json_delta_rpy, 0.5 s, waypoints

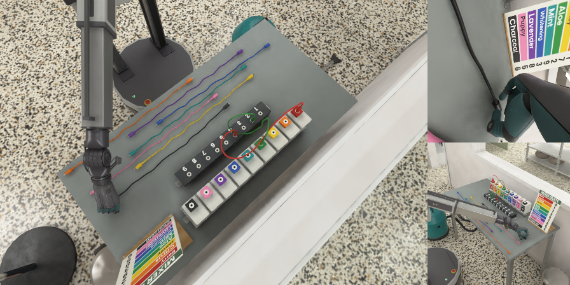R 757 -576 7, 2 -64 -77, 100 4 0, 8, tips 17 29 104, 18 67 106, 6 36 87, -8 31 78, -18 32 70. Base. Camera 1008 -258 948, -20 18 -96, 61 79 2

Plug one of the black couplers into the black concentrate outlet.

{"arm": {"position": {"x": -0.4, "y": -0.1, "z": -6.6}, "grip": 0.02, "thumb": {"thumb_x": 0.0, "thumb_y": 4.0, "thumb_z": 0.0}, "index": {"index_x": -0.1, "index_y": -5.0, "index_z": -1.3}, "middle": {"middle_x": -0.7, "middle_y": -0.4, "middle_z": -0.2}, "ring": {"ring_x": 0.0, "ring_y": -0.1, "ring_z": -0.3}, "little": {"little_x": 0.3, "little_y": 0.1, "little_z": 0.3}}}
